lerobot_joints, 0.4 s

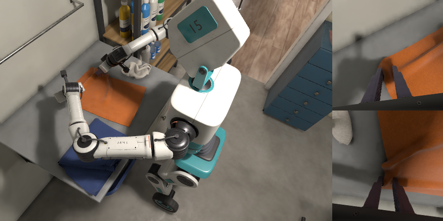R joints 92 19 -104 82 -121 64 76, 652 -82 199, 58 -2 -82, 3 100 0, 26. L joints 84 34 -91 76 -108 51 -156, 686 149 199, 53 -23 -82, -41 -91 0, 26. Torso joints 334. Base. Camera 3 602 1201, 16 -53 -83, -88 -45 12
{"right_j1.pos": 92.4, "right_j2.pos": 19.5, "right_j3.pos": -104.4, "right_j4.pos": 82.4, "right_j5.pos": -121.0, "right_j6.pos": 64.5, "right_j7.pos": 76.2, "right_grip.pos": 21, "left_j1.pos": 83.9, "left_j2.pos": 33.9, "left_j3.pos": -91.3, "left_j4.pos": 76.3, "left_j5.pos": -107.6, "left_j6.pos": 51.2, "left_j7.pos": -155.7, "left_grip.pos": 20, "t1.pos": 334.4, "forward.pos": 0.0, "left.pos": 0.0, "turn_left.pos": 0.0}

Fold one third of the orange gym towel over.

{"right_j1.pos": 92.6, "right_j2.pos": 21.0, "right_j3.pos": -103.9, "right_j4.pos": 82.1, "right_j5.pos": -118.4, "right_j6.pos": 64.2, "right_j7.pos": 72.6, "right_grip.pos": 31, "left_j1.pos": 84.5, "left_j2.pos": 33.5, "left_j3.pos": -91.6, "left_j4.pos": 75.4, "left_j5.pos": -107.9, "left_j6.pos": 53.2, "left_j7.pos": -153.4, "left_grip.pos": 30, "t1.pos": 334.5, "forward.pos": 0.0, "left.pos": 0.0, "turn_left.pos": 0.0}
